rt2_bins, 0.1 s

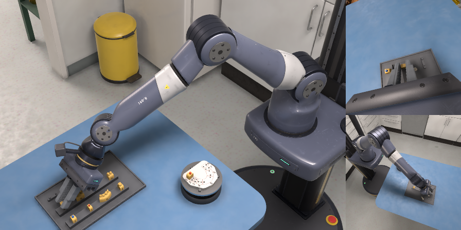R 765 -164 46, 69 2 -72, 3 -100 0, 15. Base. Camera 985 540 1061, -45 -54 -72, -77 64 0

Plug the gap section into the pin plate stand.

0 127 129 135 129 127 126 233 128 128 128
